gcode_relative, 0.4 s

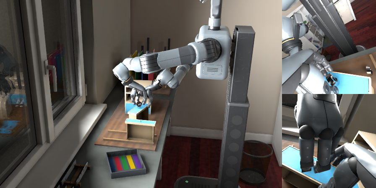R 434 17 128, 10 33 -94, 95 -30 0, 51, tips 17 11 124, 26 79 125, 6 78 124, -14 43 56. L 452 73 165, 0 0 -100, 91 40 0, 36, tips 17 -21 124, 26 -73 125, 6 -73 124, -13 -40 67. Base. Camera 99 1905 967, 17 -91 -37, -98 -18 1

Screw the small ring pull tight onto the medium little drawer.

T1 G91 G1 X0.0 Y0.0 Z0.0 A0.0 B0.0 C0.0 S36.2
T2 G91 G1 X-0.5 Y-0.4 Z0.0 A0.0 B0.0 C27.3 S35.7
